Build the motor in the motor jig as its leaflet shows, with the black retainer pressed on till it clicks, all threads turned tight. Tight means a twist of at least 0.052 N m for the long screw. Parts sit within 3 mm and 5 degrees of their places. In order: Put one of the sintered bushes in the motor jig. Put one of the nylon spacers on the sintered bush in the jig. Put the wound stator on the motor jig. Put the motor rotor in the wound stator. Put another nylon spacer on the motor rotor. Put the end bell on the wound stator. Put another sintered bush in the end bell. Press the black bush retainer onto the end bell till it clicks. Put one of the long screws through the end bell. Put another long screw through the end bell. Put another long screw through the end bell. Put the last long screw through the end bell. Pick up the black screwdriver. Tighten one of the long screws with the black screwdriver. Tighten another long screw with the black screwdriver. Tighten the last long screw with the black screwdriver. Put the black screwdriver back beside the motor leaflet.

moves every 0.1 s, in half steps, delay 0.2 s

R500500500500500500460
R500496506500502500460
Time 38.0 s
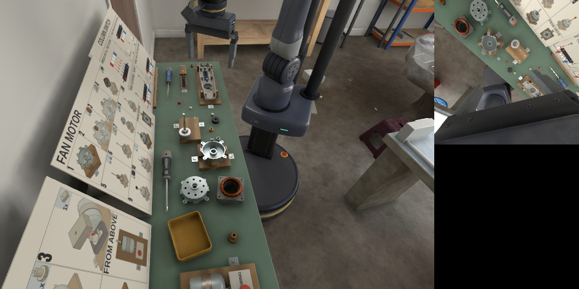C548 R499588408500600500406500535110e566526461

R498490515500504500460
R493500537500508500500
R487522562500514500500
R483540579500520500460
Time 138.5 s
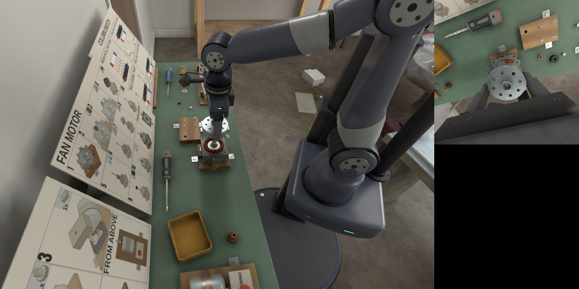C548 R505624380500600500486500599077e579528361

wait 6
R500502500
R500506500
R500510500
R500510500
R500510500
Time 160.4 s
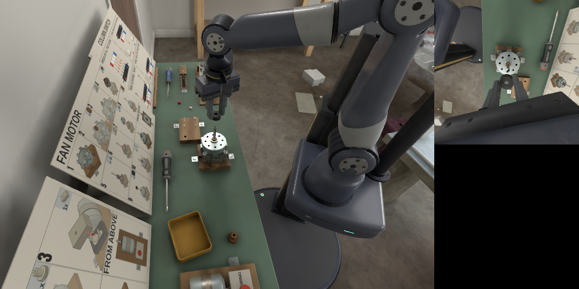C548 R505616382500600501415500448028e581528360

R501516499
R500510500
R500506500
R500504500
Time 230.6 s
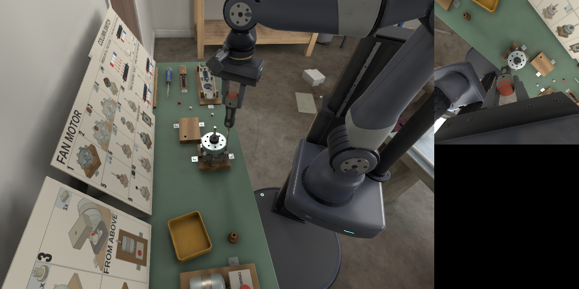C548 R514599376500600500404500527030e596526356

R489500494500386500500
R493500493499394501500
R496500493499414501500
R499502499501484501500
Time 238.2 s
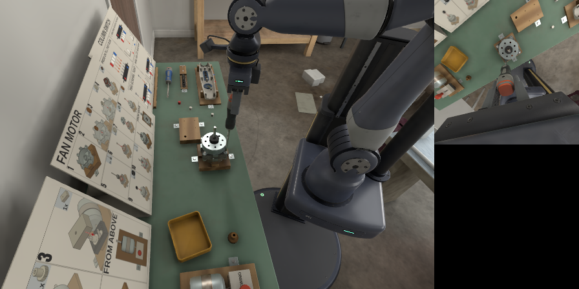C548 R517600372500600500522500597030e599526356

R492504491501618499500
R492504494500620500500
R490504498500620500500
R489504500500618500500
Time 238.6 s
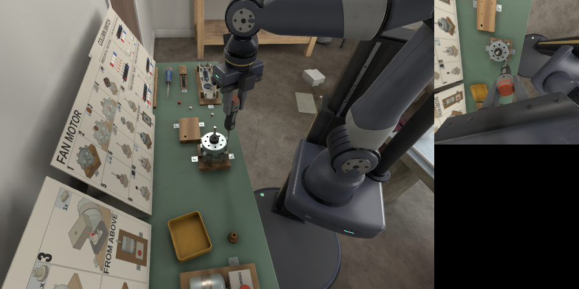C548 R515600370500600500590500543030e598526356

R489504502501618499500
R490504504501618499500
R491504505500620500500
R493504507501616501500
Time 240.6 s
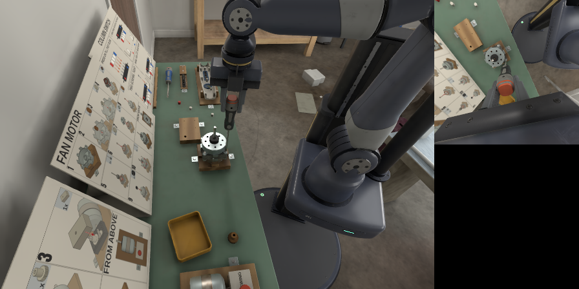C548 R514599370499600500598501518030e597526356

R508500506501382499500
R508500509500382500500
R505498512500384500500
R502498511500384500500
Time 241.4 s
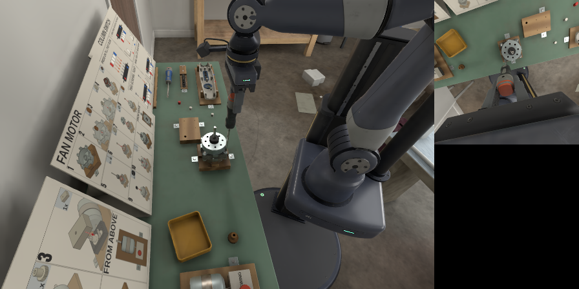C548 R516600374500600500472500596030e598526356

R490500507500384500500
R490500504500384500500
R490498501500382500500
R489498500500382500500
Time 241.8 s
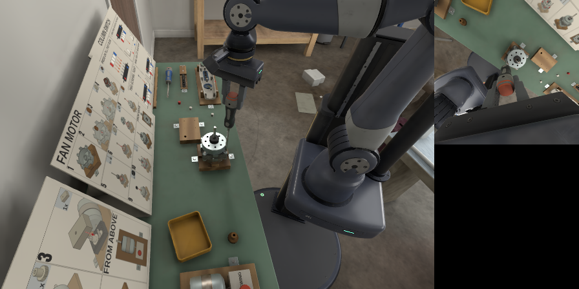C548 R515600376500600500408500538030e596526356

R489500497500382500500
R490500495500386500500
R492500494499392501500
R495502494499414501500
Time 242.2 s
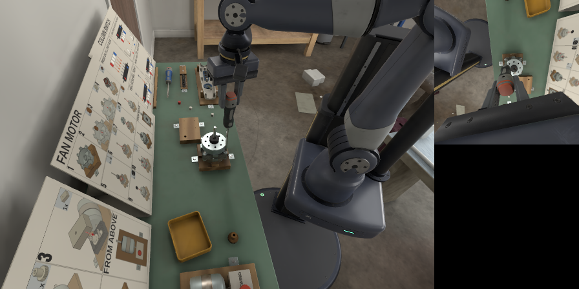C548 R512599375500600500413501451030e594526357

R500504497500484500500
R504506502500558500500
R507506504499600501500
R510508505499614501500
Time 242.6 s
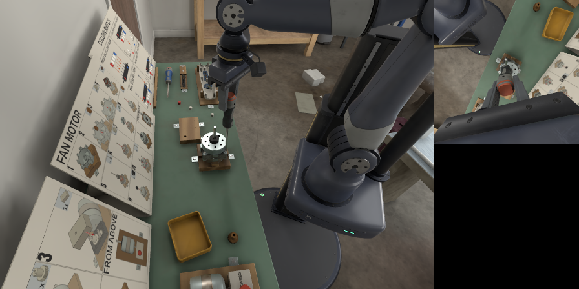C548 R512599375500600500434500425030e593526357

R510508502500618500500
R510508499500620500500
R510508499500622500500
R510508496501622501500
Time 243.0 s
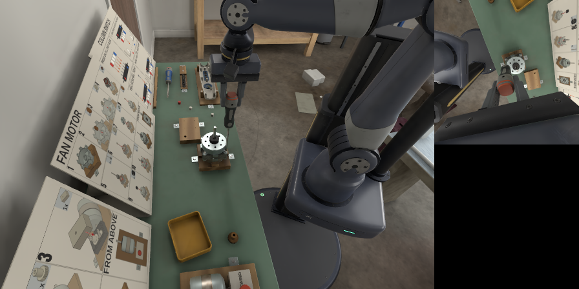C548 R514599376500600500401500510030e595526356

R509508495501620501500
R507508493501620501500
R505508490500618500500
R502508490500620500500
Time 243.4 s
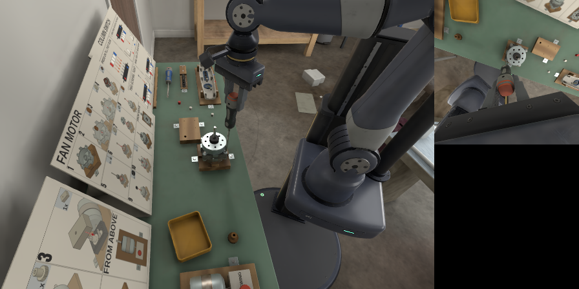C548 R516600374500600500447500585030e598526356

R500508489500622500500
R499508490501620499500
R496508490501620499500
R495508491501620499500
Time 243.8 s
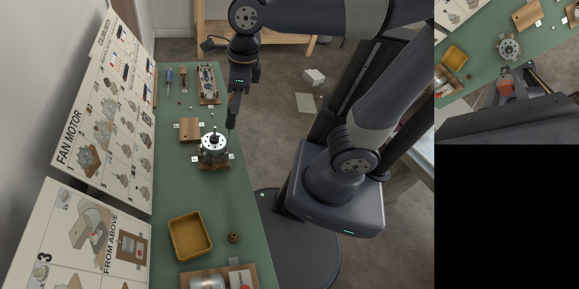C548 R517600372500600500522501598030e599526356

R493508493501620499500
R490508495500620500500
R490508498500622500500
R489508500501622499500
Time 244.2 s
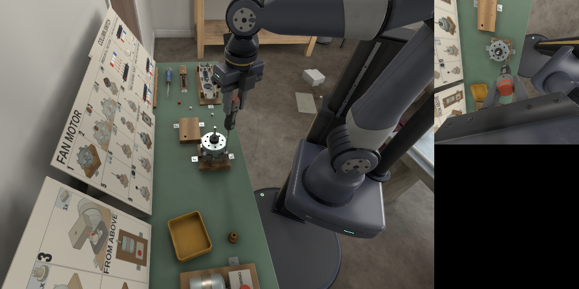C548 R515600370499600500589501545030e598526356

R490508501501618499500
R490508504500620500500
R493508507500622500500
R491508508500620500500
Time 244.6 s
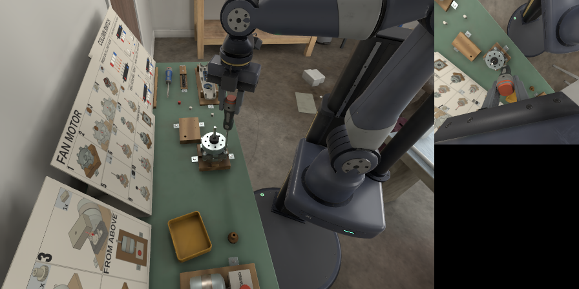C548 R512600370499600500586501448030e595526356

R494506508500610500500
R496504507500590500500
R500502500500518500500
R503500494500448500500
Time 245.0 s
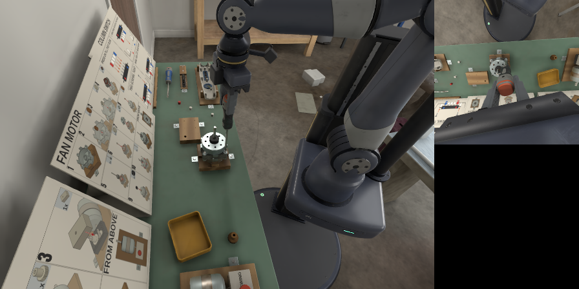C548 R511600372500600500523500403030e593526357

R506500492500410500500
R506500492500396500500
R507500493500392500500
R510500493500390500500
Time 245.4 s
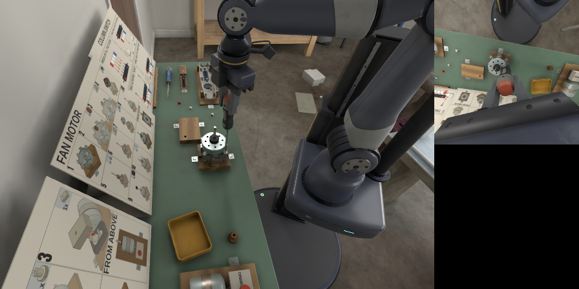C548 R512600371499600500565501424030e594526356

R511500498499390499500
R511500500499388499500
R510500502500390500500
R510498502500390500500
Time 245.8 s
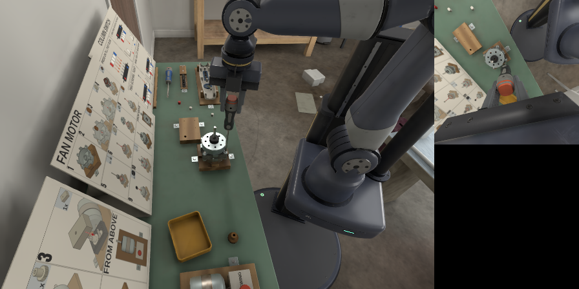C548 R514600370500600500600500498030e596526356

R510500505501390499500
R507500507500390500500
R505498509500390500500
R504498510500390500500
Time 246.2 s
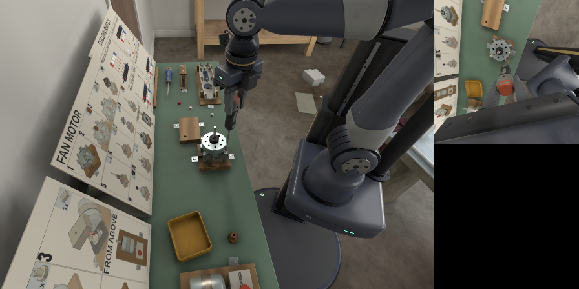C548 R516600371500600500560500580030e598526356

R501500510500390500500
R498500510500390500500
R498500510501388501500
R495500510501390501500
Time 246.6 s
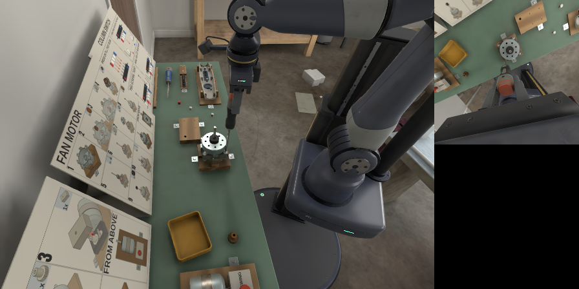C548 R516600374500600500480500598030e598526356

R494498508501390499500
R491498505501388499500
R490500504500390500500
R489500502500392500500
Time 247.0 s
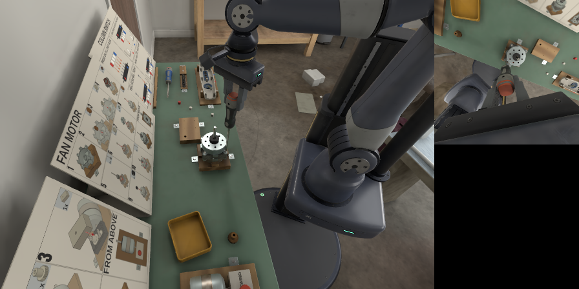C548 R515600375500600500419500559030e597526356

R490500501500398500500
R493502498500412500500
R496502498499448501500
R499502499500482500500
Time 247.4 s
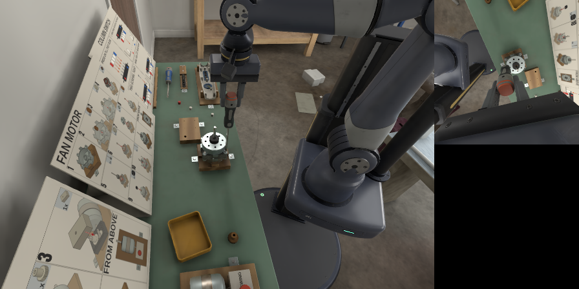C548 R513600376500600500401500485030e595526357

hold
hold
R500504500500504500500
R503508500500518500500
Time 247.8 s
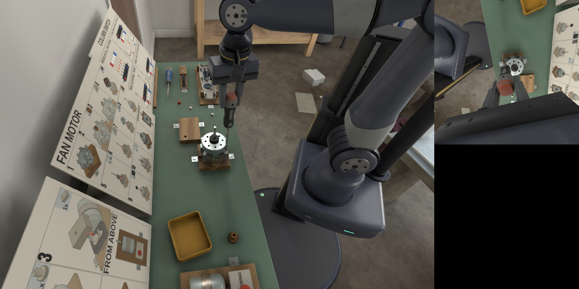C548 R513600376500600501405500469030e594526357

R503514500500534500500
R503518500500542500500
R504522499500544500500
R504522499500546500500
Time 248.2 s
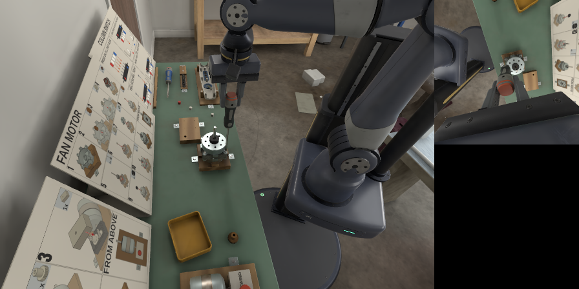C548 R513600376500600500401500485030e595526357

R504524499500546500500
R504524499500544500500
R503524497500544500500
R503524497500544500500
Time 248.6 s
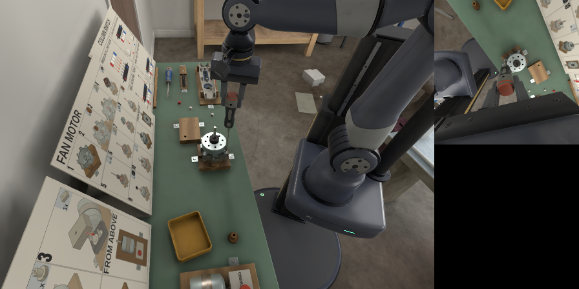C548 R514600376499600500403499522030e596526356

R504522496500544500500
R504522496501546499500
R502524496501544499500
R503524497499544499500
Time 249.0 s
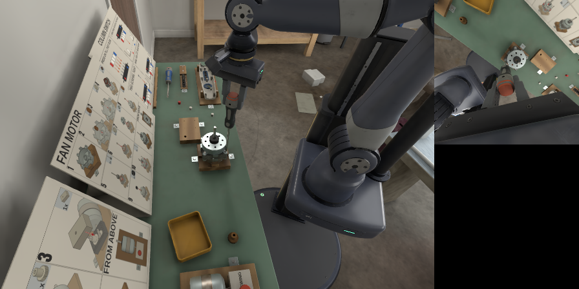C548 R515600376499600500413499549030e597526356

R503524497499544499500
R503524494501544499500
R503524494501544499500
R502524496499544499500
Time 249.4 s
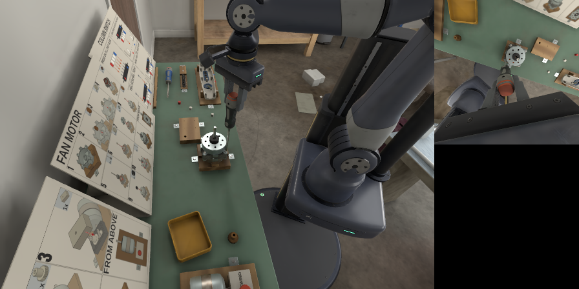C548 R516600375499600500433499574030e597526356

R502524496499546499500
R502524496500546497500
R503524494500544497500
R502524496500544497500
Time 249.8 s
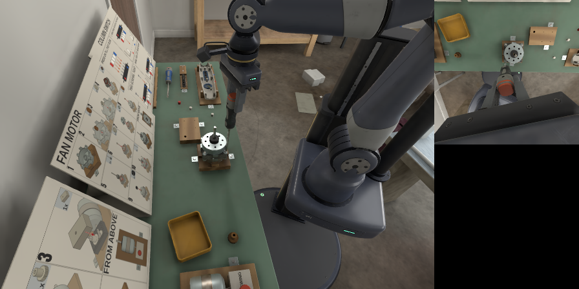C548 R516600374499600500460499592030e598526356

R502524496500544497500
R502524496500544497500
R500524494500544497500
R500524494500544497500
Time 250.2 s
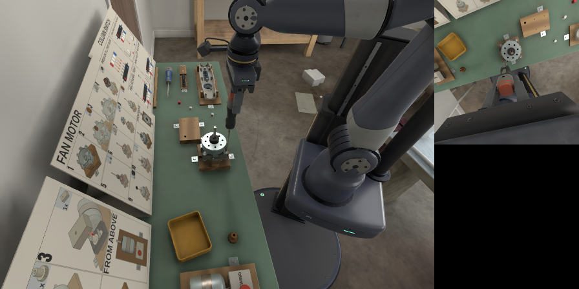C548 R516600373499600500492500600030e598526356

R500524494500546497500
R500524494500544497500
R499524496500544497500
R499524496500544497500
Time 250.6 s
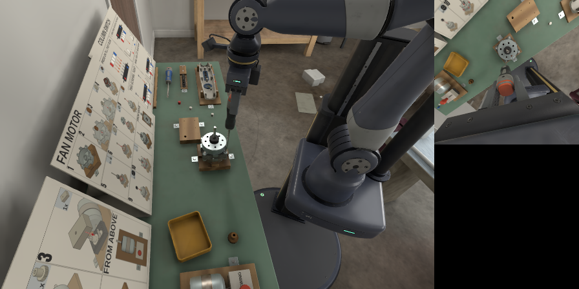C548 R516600372499600500524500597030e599526356

R499524496500544497500
R499524496500546497500
R499524496499546499500
R499524496499544499500
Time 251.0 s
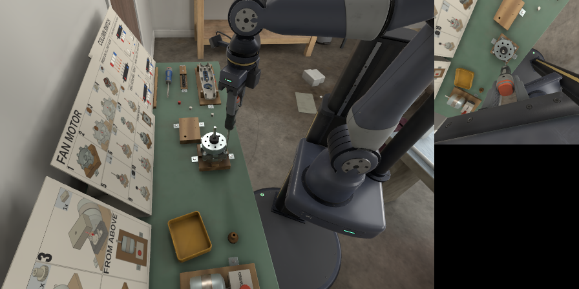C548 R516600372499600501554500584030e599526356

R499524496500544497500
R497524497499544496500
R497526497497544497500
R497526497499544499500
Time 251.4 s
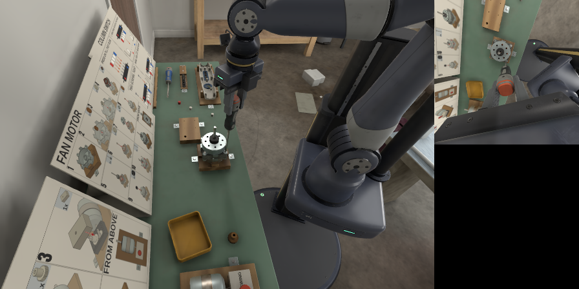C548 R515600371499600501581501559030e598526356

R497524497499544499500
R497524497499544499500
R497524497499544499500
R496524498499544499500
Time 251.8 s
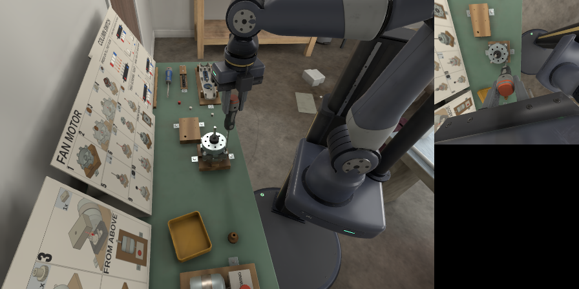C548 R515600371498600501595501530030e598526356

R496526498497544497500
R496526498497544497500
R497524497499544499500
R499524499499546499500
